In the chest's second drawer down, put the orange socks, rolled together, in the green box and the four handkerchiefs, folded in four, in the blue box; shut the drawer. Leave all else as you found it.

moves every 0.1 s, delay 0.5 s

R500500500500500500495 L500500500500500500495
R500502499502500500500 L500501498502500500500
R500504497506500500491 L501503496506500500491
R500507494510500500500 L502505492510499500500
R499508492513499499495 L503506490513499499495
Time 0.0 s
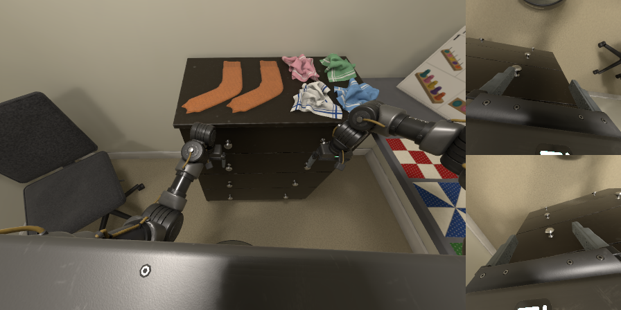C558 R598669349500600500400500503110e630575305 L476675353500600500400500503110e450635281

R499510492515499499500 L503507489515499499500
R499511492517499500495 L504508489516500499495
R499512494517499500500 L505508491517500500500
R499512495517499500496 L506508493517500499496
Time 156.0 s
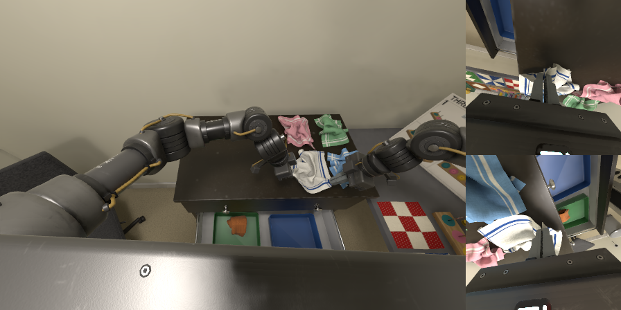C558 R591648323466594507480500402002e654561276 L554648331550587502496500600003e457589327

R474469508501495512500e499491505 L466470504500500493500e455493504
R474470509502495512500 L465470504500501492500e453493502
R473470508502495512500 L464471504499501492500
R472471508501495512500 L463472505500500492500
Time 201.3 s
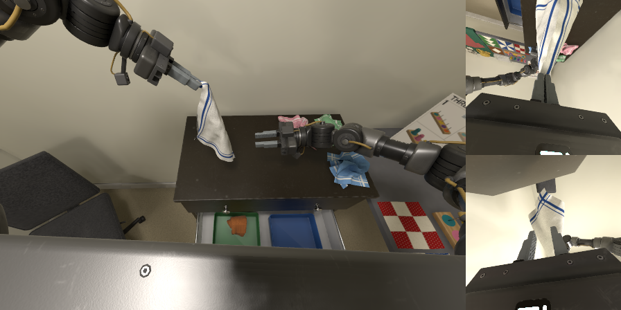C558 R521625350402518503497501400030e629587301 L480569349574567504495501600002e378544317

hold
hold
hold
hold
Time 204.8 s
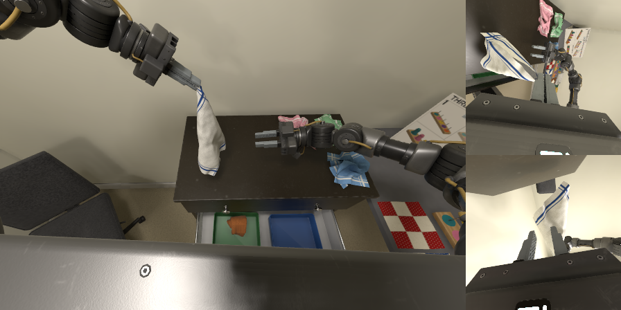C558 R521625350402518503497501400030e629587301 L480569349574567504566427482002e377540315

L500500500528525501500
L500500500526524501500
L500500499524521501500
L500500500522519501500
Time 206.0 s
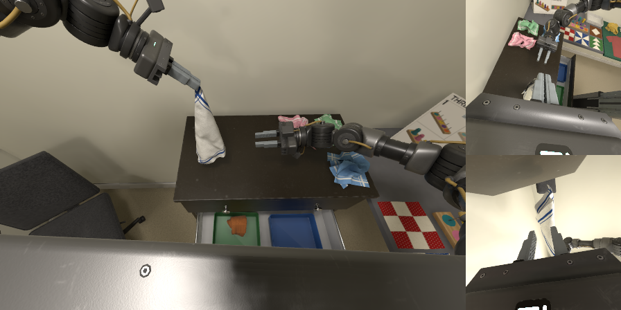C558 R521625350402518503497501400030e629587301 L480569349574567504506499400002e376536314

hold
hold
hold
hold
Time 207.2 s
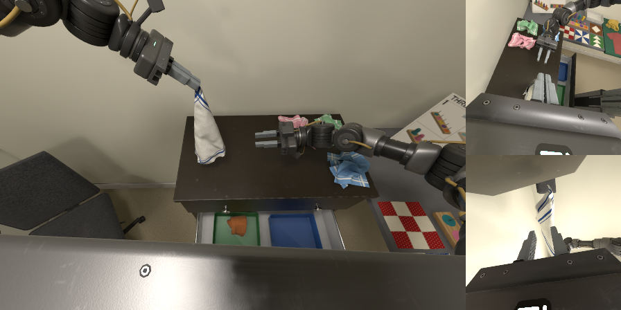C558 R521625350402518503497501400030e629587301 L480569349574567504506499400002e376536314

hold
hold
hold
hold
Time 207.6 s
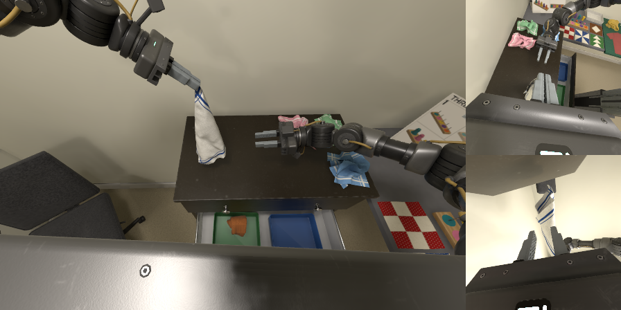C558 R521625350402518503497501400030e629587301 L480569349574567504506499400002e376536314

hold
hold
hold
hold
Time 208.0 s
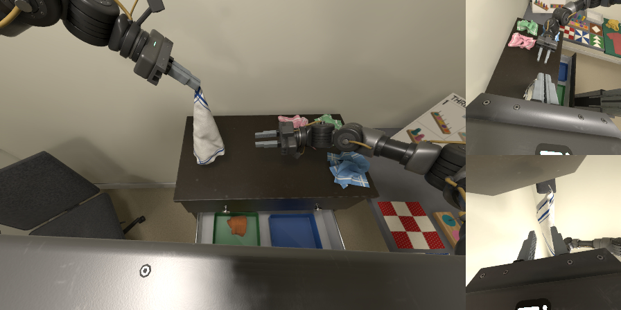C558 R521625350402518503497501400030e629587301 L480569349574567504506499400002e376536314

hold
hold
hold
hold
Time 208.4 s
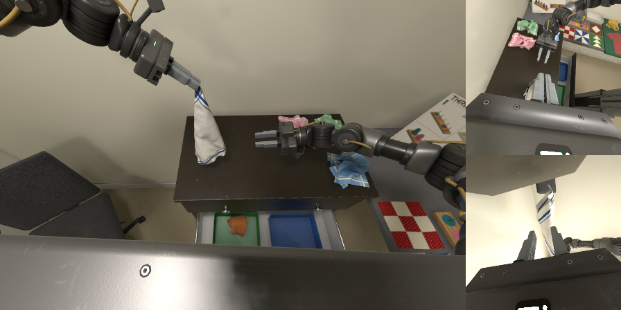C558 R521625350402518503497501400030e629587301 L480569349574567504506499400002e376536314

hold
hold
hold
hold
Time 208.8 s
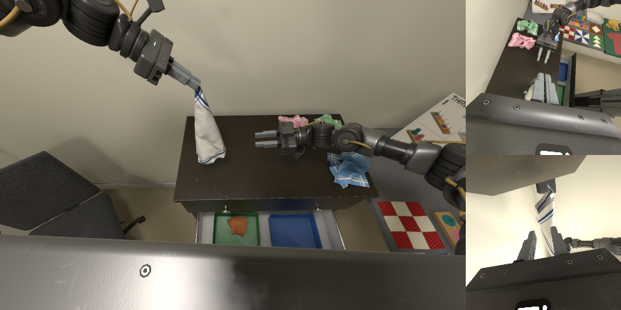C558 R521625350402518503497501400030e629587301 L480569349574567504506499400002e376536314

hold
hold
hold
L499501500501500502500
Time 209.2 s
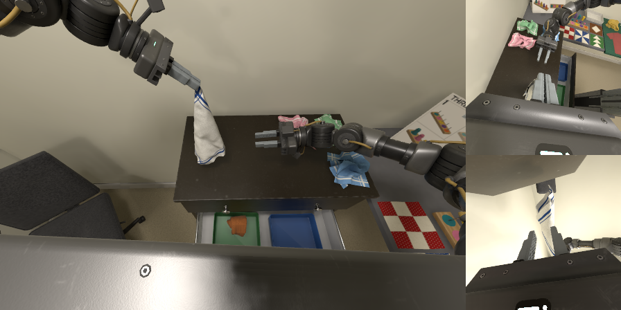C558 R521625350402518503497501400030e629587301 L480569349574567504506499400002e376536314

L498502500500500505500
L498502500500500508500e509483504
L498503500500500510500
R500500500500500501500 L498503499500500512500
L497504499499500513500
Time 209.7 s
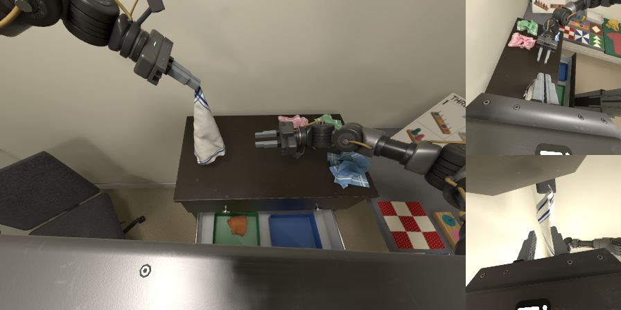C558 R521625350402518503497501400030e629587301 L480569349574567504506499400002e376536314

L496503500499500514500
L495504500500500515500
L495504500500500516500e525472506
L495504499500500516500e527467503
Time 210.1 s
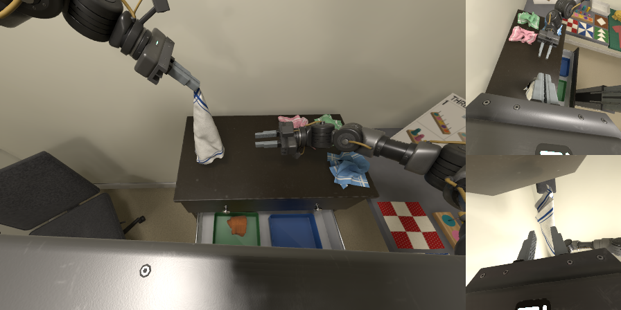C558 R521625350402518503497501400030e629587301 L479570349566575504506500400002e381530317

L495503499499500517500e529463501
L495503499499500517500e531464500
L495503500499500517500e533465498
L495504500500500516500e534468497
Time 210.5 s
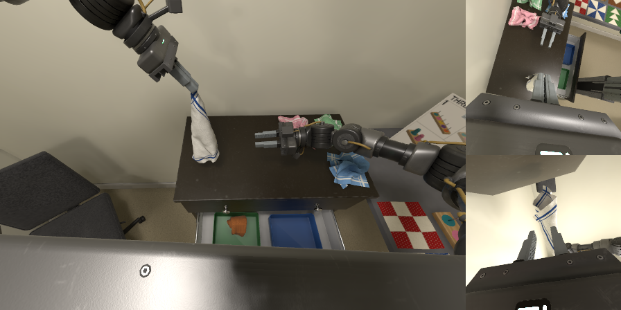C558 R521625350401517503497500400030e629587301 L477572349548588503506500400002e389521320

L495503500500500516500e535470496
L495502499500500515500e536472495
L495502499499500515500e536474494
L495502499499500514500e536476493
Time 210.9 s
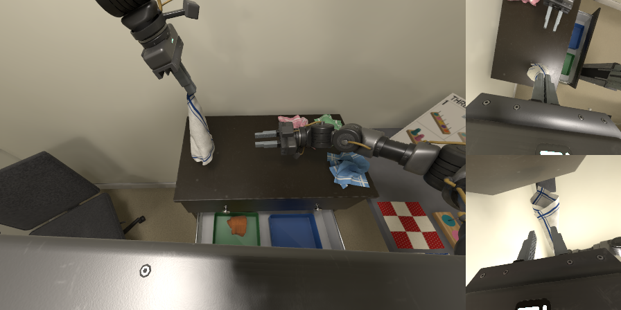C558 R521625350401517503497501400030e629587301 L475574349529596501506500400002e401507320

L496501500500500513500e534479492
L496501500500500511500e531483492
L497501500500500509500e526488494
L497501499500500507500
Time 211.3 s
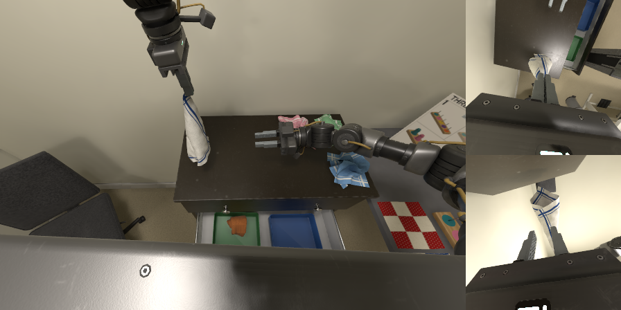C558 R521625350401517503497500400030e629587301 L473575349506600500506500400002e415496318

hold
L499500500500500502500
hold
hold
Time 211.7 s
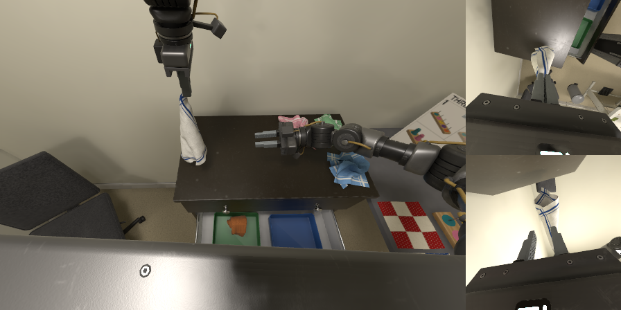C558 R521625350401517503497500400030e629587301 L471575349492600500506500400002e427488315

hold
hold
hold
hold
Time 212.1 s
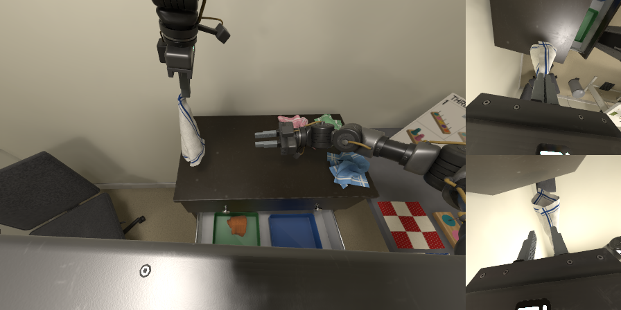C558 R521625350401517503497501400030e629587301 L471575349486599499506500400002e431488315

hold
hold
hold
hold
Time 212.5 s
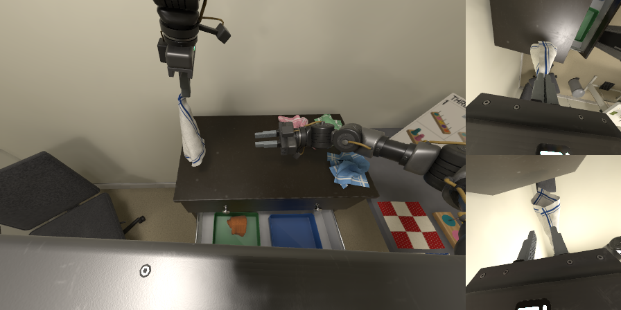C558 R521625350401517503497501400030e629587301 L471575349486599500506500400002e430488315

hold
hold
hold
hold
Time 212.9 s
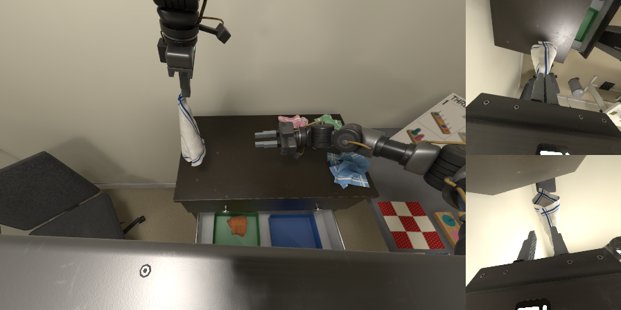C558 R521625350401517503497500400030e629587301 L471575349486599499506500400002e430488315

hold
hold
hold
hold
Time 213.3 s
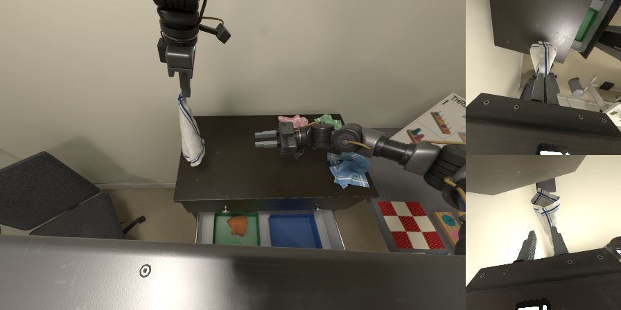C558 R521625350401517503497501400030e629587301 L471575349486599499506500400002e430488315

hold
hold
R498500500 L500499500500503500500
R497500501500499500500 L501499500500506500500
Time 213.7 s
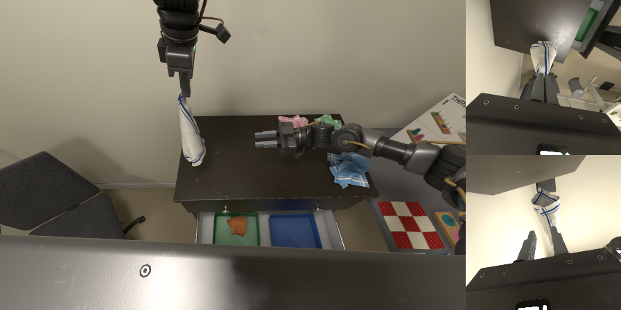C558 R521625350401517503497501400030e629587301 L471575349486599499506500400002e430488315

R495500501500498501500 L501499501500509500500
R494500502500497502500 L501499501500510500500
R493500502 L502498502500511500500
R493500503499498501500 L502498502500512500500
R492500502499497502500 L502498502500513500500
R491501502500496502500 L502498501500514500500
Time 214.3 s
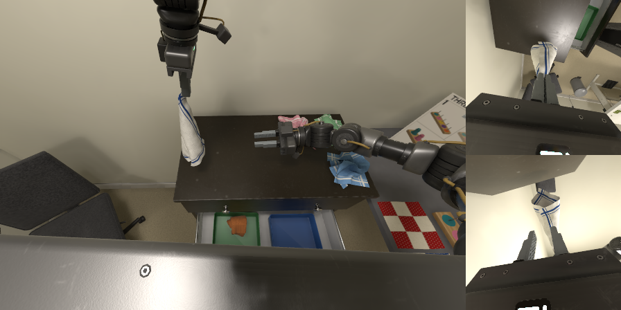C558 R519625351401516502498500400030e628587302 L471575349486599501498500400002e431487315

R491501503500496502500 L502498501500515500500
R490500503500497502497 L502498502500516500500
R490500503500497502500 L503497502500516500500
R490501503500497503500 L503497502500517500500
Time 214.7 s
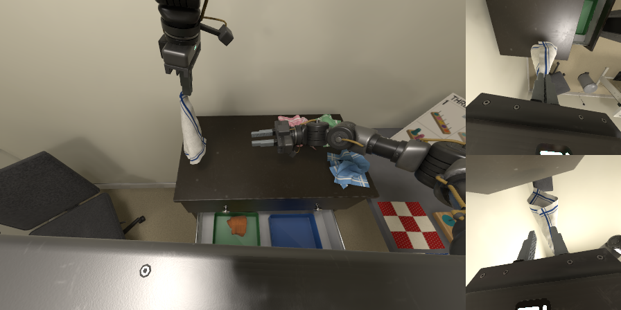C558 R517625352401514498502500400030e624588304 L472574350487599502483500401002e431487314

R491501504500496503500 L503497502500517500500
R490501503499496502500 L503497502500517499500
R490500504499496502500 L503497502500517499500
R489501503500496502500 L503498502500517500500
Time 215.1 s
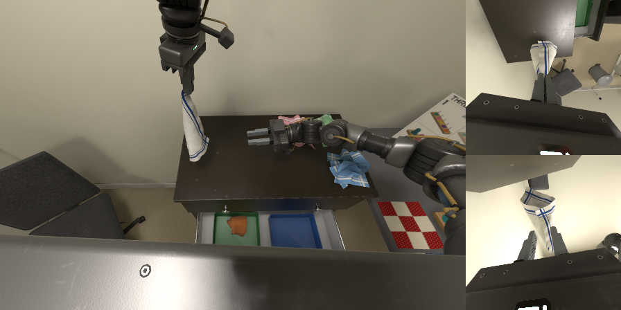C558 R513625353401511494506500400027e620590307 L473574351487599505463500407002e432485313

R490500503500497502500 L503498502500516500500
R490500503500497502500 L504497502500516500500
R491500503500497502500 L503497502500515500500
R491501503500496502500 L502497502501515500500
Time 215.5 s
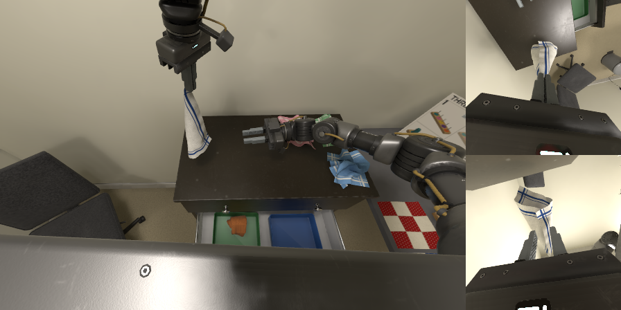C558 R509626354401507487513499401027e614591310 L475572351490599508440500420002e432484312

R492501503500497502500 L502498502500514500500
R492500503500497502500 L502498501500513500500
R493500502499498502500 L502498501500512500500
R494500502499498502497 L502498501500511500500
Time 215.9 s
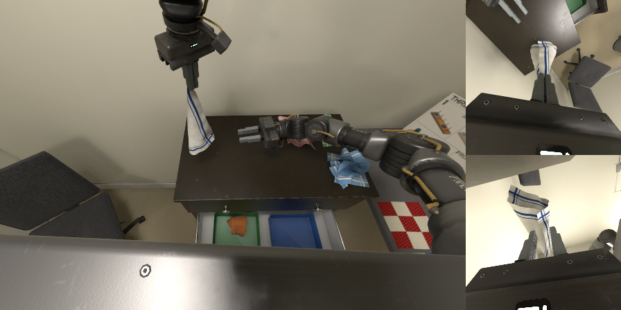C558 R505626355401505483517500401027e608592313 L476572352491599510425500433002e432483311

R495501502500498501497 L502498501500509500500
R496500502500498501500 L502499500500507500500
L501499500
L500500500500502500500e501497497
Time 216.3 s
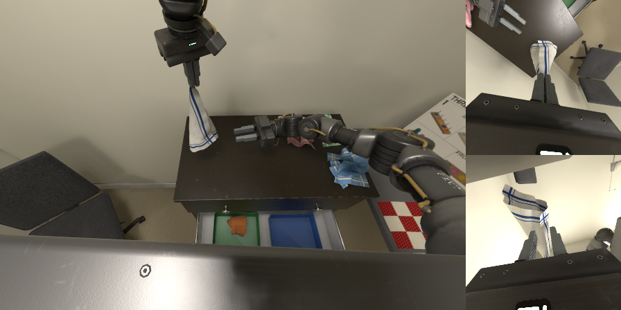C558 R502626357402502479521500402027e603592316 L477571353493599512415500448002e432482310

hold
R500500499
hold
hold
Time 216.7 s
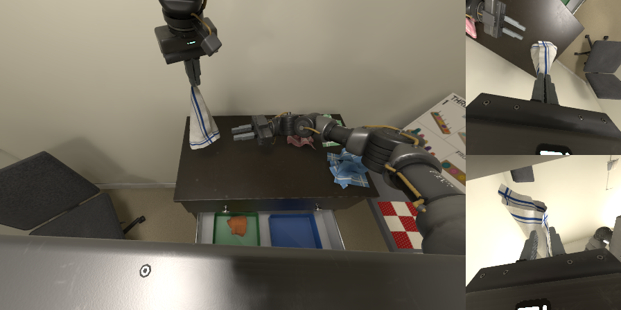C558 R501626357403500477523499403024e599593317 L477570353494599512410500457002e431482310

hold
hold
hold
hold
